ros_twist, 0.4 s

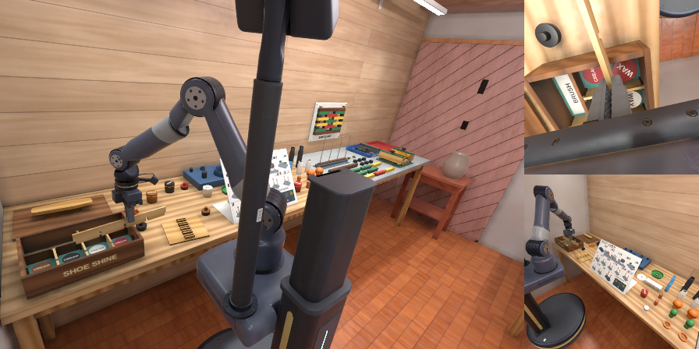R 418 294 135, 0 0 -100, -99 -13 0, 5. Base. Camera -441 472 688, 69 -61 -39, -61 -78 12

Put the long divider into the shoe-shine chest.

twist: {linear: {x: 0.015, y: 0.224, z: -0.010}, angular: {x: 0.00, y: 0.00, z: 0.26}}
gripper: {position: 0.000}
cmd_vel: {linear: {x: 0.000, y: 0.000}, angular: {z: 0.000}}
